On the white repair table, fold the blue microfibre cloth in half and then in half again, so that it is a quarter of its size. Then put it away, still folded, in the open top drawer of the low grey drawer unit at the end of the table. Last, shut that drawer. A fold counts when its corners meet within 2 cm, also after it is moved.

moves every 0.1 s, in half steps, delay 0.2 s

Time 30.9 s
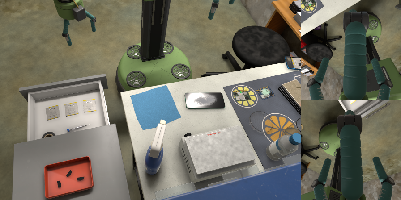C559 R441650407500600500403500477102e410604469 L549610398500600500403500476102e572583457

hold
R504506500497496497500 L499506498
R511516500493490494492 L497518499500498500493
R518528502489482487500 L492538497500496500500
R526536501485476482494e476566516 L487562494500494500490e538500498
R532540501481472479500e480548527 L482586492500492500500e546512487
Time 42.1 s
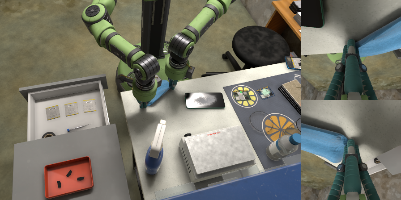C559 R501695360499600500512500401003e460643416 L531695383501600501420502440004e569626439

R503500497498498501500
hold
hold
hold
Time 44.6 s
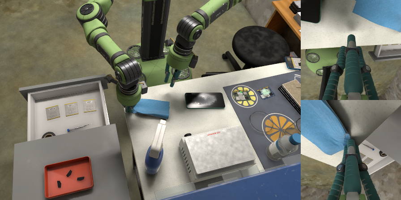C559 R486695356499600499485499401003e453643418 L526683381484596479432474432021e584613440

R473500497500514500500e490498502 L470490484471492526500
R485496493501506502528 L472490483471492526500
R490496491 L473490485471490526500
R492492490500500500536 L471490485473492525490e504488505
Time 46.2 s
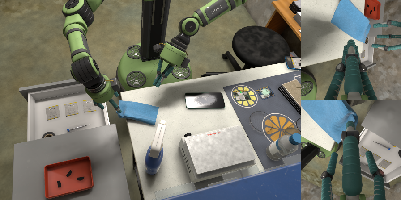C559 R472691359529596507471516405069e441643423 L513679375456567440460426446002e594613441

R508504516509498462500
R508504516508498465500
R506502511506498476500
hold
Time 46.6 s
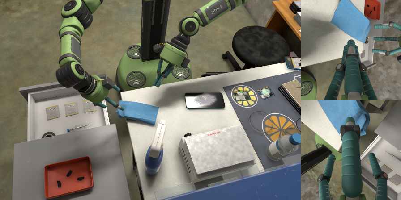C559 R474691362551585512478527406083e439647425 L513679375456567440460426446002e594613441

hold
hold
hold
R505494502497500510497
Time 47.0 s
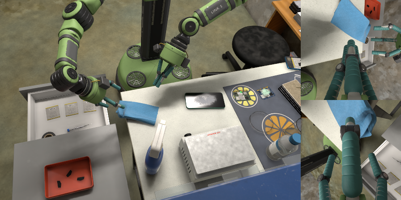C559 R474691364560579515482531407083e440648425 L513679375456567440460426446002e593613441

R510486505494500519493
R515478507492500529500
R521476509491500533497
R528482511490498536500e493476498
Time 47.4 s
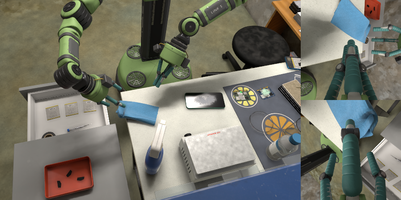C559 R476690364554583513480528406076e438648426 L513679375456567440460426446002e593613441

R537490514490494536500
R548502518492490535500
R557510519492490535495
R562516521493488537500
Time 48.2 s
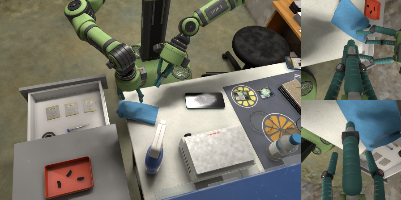C559 R492690370510599505481507402068e443643422 L513679375456567440460426446002e593613441

R515526505
R504526500
R500524500
R499516496
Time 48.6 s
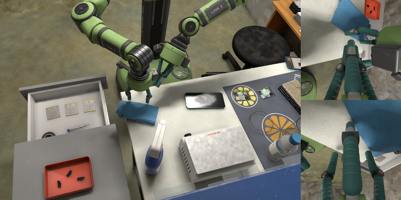C559 R497694371500600504484504401068e449644420 L513679375456567440460426446002e593613441

R499506492
R497504486
R497504482
R497504482
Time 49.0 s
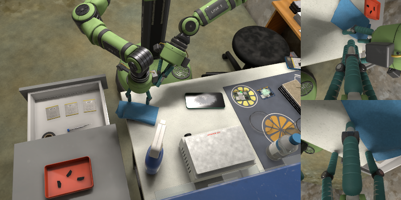C559 R497696371500600504484504401068e449646420 L513679375456567440460426447002e594613441

R497504482
R498504484 L499500498
R497504486
R498504490
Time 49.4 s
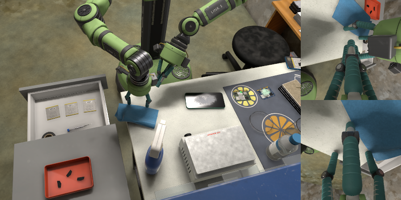C559 R496696367500600504484504401068e451645419 L513679375456567440460426446002e593613441

R498504494
hold
hold
hold
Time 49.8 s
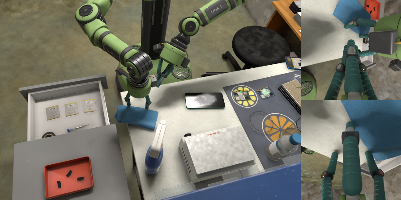C559 R496696366500600504484504401068e453645418 L513679375456567440460426446002e593613441

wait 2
R500496500500500500495
R499486496500500500485
R497478482
R497476463498502501487
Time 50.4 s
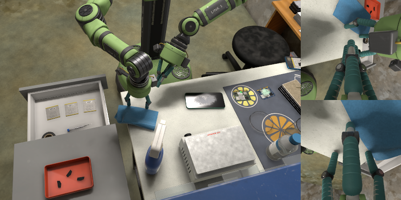C559 R496696366500600503484503401062e453645418 L513679375456567440460426446002e593613441

R498482445496500500500
R497492435494500500495 L503500501
R496504446 L508500510e518508502
R497516463496500501500 L518498519e537520503
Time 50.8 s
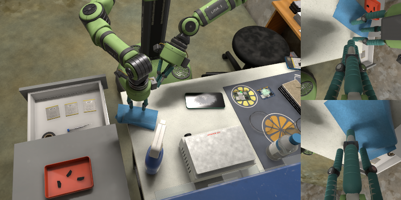C559 R496692359501600502484502401038e457642417 L513679375456567440460426446002e593613441

R497520482 L531498531e554524507
R502520493498498501500 L538496537e562526511
R510514505498490501500 L537496535e561526513
R520508514500480500500 L528496528e549528511
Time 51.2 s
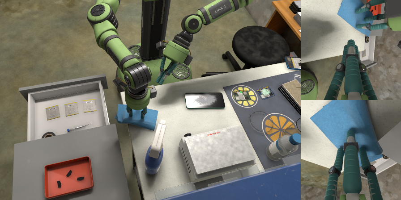C559 R495695352500600501484501401037e464641415 L517678378456567440460426447002e599615442

R525504527500472500500 L517498517
R524504536500466500500
R519504544500466500500
R513504551502468499500
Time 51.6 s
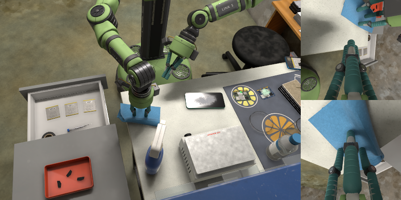C559 R498695355500600500496500400037e463642415 L522678383456567440460426447002e608620444

R510504554502470499500
R508504555502470499500
R506504549503474501500e469502510
R505504541503478501500
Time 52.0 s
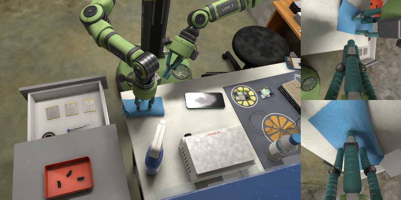C559 R501695364500600499517499401037e457644417 L522678383456567440460426446002e609620444

R504496526
R502484512
R501470502
R500462496500500500523
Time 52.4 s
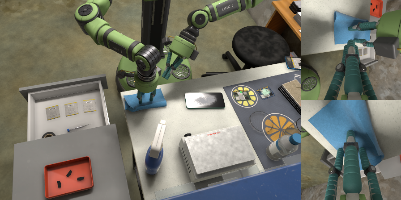C559 R502695370500600500528500404037e452645419 L522678383456567440460426446002e608620444

R499470492500502500500
R499482487500504500540
R500492483500506500537
R501496480500506500531
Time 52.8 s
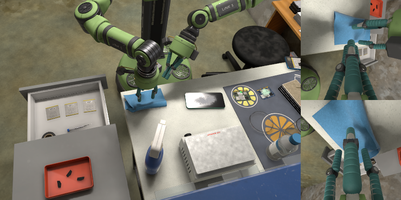C559 R502689369500600500528500404058e452642418 L522678383456567440460426446002e608620444

R500500478
R499500481500504500500
hold
R500500494
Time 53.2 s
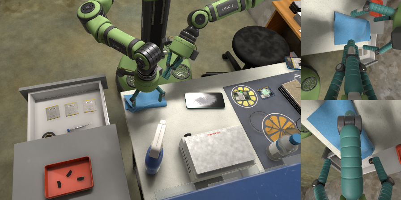C559 R502689366500600500525500403101e455641417 L522678383456567440460426446002e608620444

R499500498
hold
hold
R503510497
R507520495
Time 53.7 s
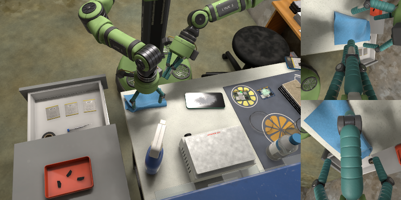C559 R502689365500600500524500403102e456641417 L522678383456567440460426446002e608620444

R510534492497500499500
R512540491
R509538496
R505530502
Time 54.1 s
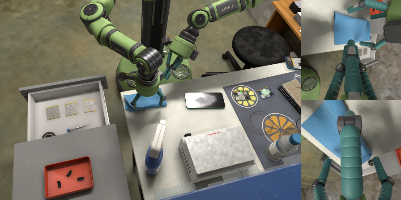C559 R503693364500600499524499403101e457642417 L522678383456567440460426446002e608620444

R500522506
R497518508
R498510505
R499504503500500500493
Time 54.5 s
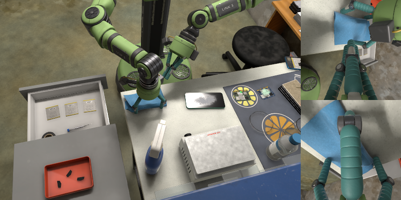C559 R504698364500600499524499403102e458645417 L522678383456567440460426446002e608620444

R500500504
R498498507500500500490
R497500510500500500490
R497500510500500500490
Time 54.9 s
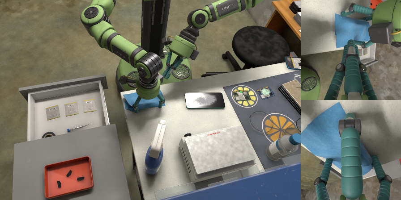C559 R504698365500600499524499403095e457646417 L522678383456567440460426447002e608620444

R497502510498500501490
R495502510498500501490
R495502510498500501490
R495502508500500500490
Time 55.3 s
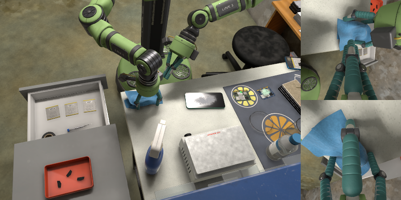C559 R503697367500600499524499403073e455645418 L522678383456567440460426446002e608620444

R497504508
R497504508
R497504508
hold
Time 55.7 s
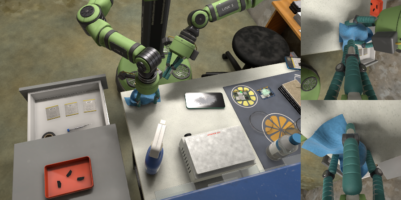C559 R503696368500600499524499403062e454646418 L522678383456567440460426446002e608620444

hold
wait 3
R501504497500500500508
R502506493500500500516
R503508490
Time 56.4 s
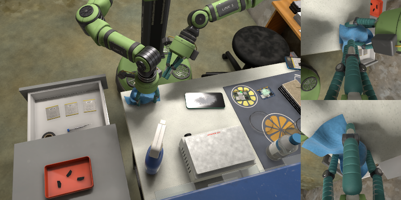C559 R503696369500600499524499403062e453646419 L522678383456567440460426446002e608620444

R502506489498500501512
R502504489
R502506489500500500508
R502506489
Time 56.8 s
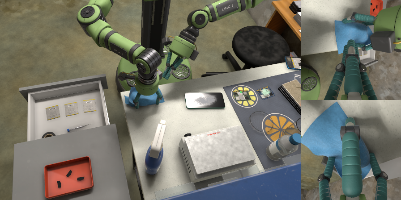C559 R503697368500600499524499403086e454646418 L522678383456567440460426446002e608620444

R504508488500500500508
R505506490
R503506490
hold
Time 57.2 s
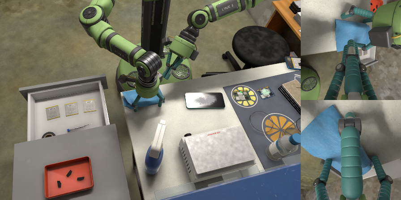C559 R503698366500600499524499403102e456646418 L522678383456567440460426446002e608620444

hold
hold
L508502510502496499500
L517502523506492498500
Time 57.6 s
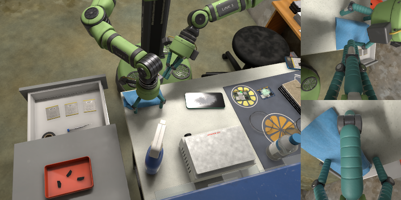C559 R504699365500600499524499403102e457646417 L522678383456567440460426446002e608620444

R500492500 L534502545509486495500e530508512
R500480500e496486500 L544502560511482494500e538512516
R499462503e493478498 L540508560511482494500e530518512
R496450512500500500475e487474501 L527508548508488493510e515518507
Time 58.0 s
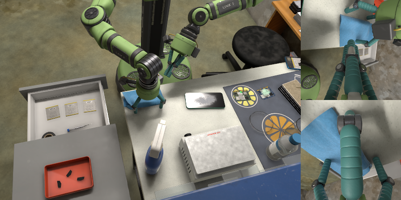C559 R504699365500600499524499403102e457646417 L525678387459569440461428443002e611620445

R485458534504500500500 L511510530503502484504e502512499
R476474554510500503466 L504508516496518478504e497496499
R476494556511500502500 L499506509492528473500
R483508545 L498506507489532472505
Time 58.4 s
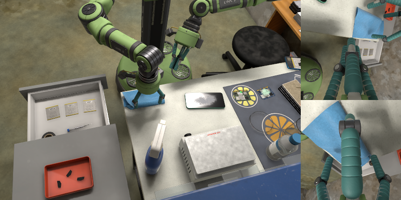C559 R503691367500600500524500403083e455642417 L530679396468574441462433437010e615623446

R490520525504500500500 L498506507489532470500
R493528511503500501500 L498506505489532470500
R497530503 L498506505489532472500
R501526502 L496506506491532471503
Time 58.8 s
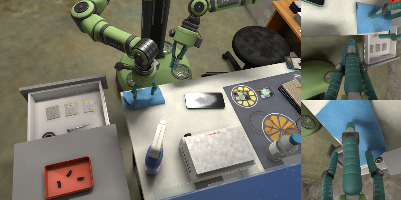C559 R499691375499600504524504403066e449643420 L530680398470576442440438450006e614620446

R505516509500502500500 L498506505489532472500
R512508519500504500500 L495506504489530472500e478472498
R516504530 L495506504489530472500
R519504533502504499500 L495506504489532472503
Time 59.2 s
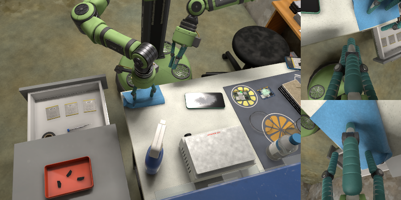C559 R499696376499600505523505403066e448645420 L530681399472577443421448469009e611616446

R519504533502504499500 L495506504489532472500
R515502528503506501500 L493508505489532472500
R510492520 L493508505489530472500
R504480509500500500500 L493508505489530472503
